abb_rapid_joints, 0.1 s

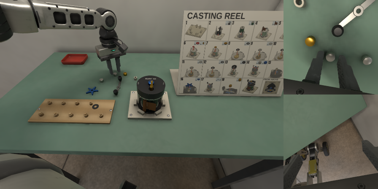R joints 130 64 -103 95 -71 111 -148, 400 -357 1075, 0 0 -100, 0 -100 0, 110. L joints 110 49 -120 81 106 -78 81, 512 324 884, 0 0 -100, -82 58 0, 26. Torso joints 329. Base. Head 22 45. Camera 115 30 1204, 65 26 -71, 37 -93 0
T_ROB_R: MoveAbsJ [129.6,64.5,-102.8,94.9,-70.7,111.4,-147.8], vmax, fine, tool0;
T_ROB_R: g_MoveTo 110.0;
T_ROB_L: MoveAbsJ [110.5,48.6,-120.4,80.6,105.9,-78.1,81.4], vmax, fine, tool0;
T_ROB_L: g_MoveTo 26.0;
Set_torso [329.0];
Set_base [0.0,0.0,0.0];
Set_head [21.7,45.3];

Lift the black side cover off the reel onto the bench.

T_ROB_L: MoveAbsJ [113.9,48.8,-118.6,86.3,106.2,-81.1,83.5], vmax, fine, tool0;
T_ROB_L: g_MoveTo 66.0;
Set_base [-0.2,0.0,0.0];
